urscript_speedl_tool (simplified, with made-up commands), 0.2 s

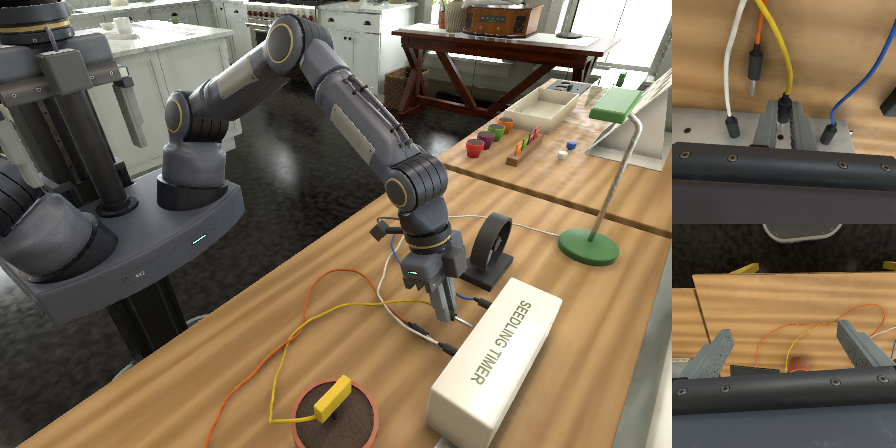R -291 180 408, 0 100 0, 60 0 80, 110. L 163 481 430, 26 94 -23, 66 0 75, 12. Base. Camera 529, -2 58 82, 100 3 0

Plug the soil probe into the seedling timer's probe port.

right: speedl(in_tool([0.000, 0.000, 0.000, 0.00, 0.00, 0.00]), a=5)
right: rq_move(0)
left: speedl(in_tool([-0.050, -0.003, 0.018, -0.03, 0.10, 0.01]), a=5)
left: rq_move(254)
set_base([0.000, 0.000, 0.00])
